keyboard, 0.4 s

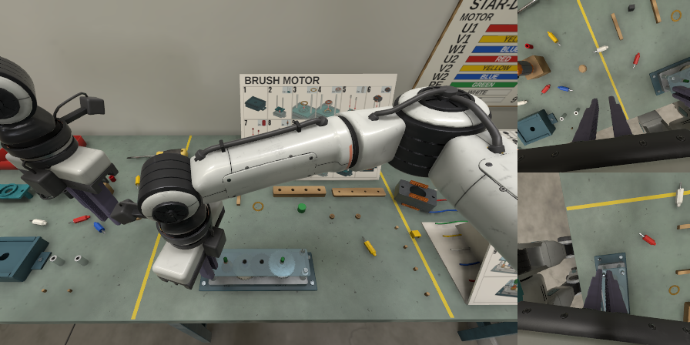R -98 453 152, 0 100 0, 26 0 97, 8. L -289 379 229, 0 100 0, 97 0 -25, 22. Base. Head 0 48. Camera 530, 0 74 67, 100 0 0

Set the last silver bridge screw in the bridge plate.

R> f4 w1 z15
